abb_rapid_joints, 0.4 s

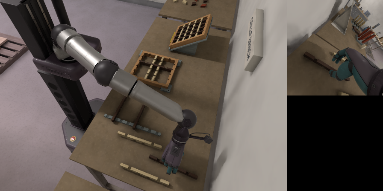R joints 27 86 45 32 94 -75 -78, 715 -292 854, 0 0 -100, -6 -100 0, 32, tips 15 23 124, 24 70 126, 6 70 125, -10 40 66, -21 39 59. Torso joints 730. Base. Camera 680 -572 1697, -21 56 -80, 93 36 0
MoveAbsJ [26.6,85.8,44.7,31.9,93.7,-75.5,-78.5], vmax, fine, tool0;
g_MoveTo 31.8;
Set_thumb [15.3,23.5,124.3];
Set_index [24.1,70.3,125.5];
Set_middle [6.0,70.2,124.9];
Set_ring [-10.0,39.7,65.8];
Set_little [-21.3,38.5,59.2];
Set_torso [730.1];
Set_base [0.0,0.0,0.0];

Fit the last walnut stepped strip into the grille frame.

MoveAbsJ [25.6,89.2,44.6,28.7,93.5,-74.1,-78.9], vmax, fine, tool0;
g_MoveTo 16.1;
Set_thumb [15.4,31.3,124.3];
Set_index [24.1,59.4,125.6];
Set_middle [6.0,63.0,124.9];
Set_ring [-10.1,39.7,65.7];
Set_little [-21.0,38.4,59.2];
Set_base [0.0,-0.1,0.0];
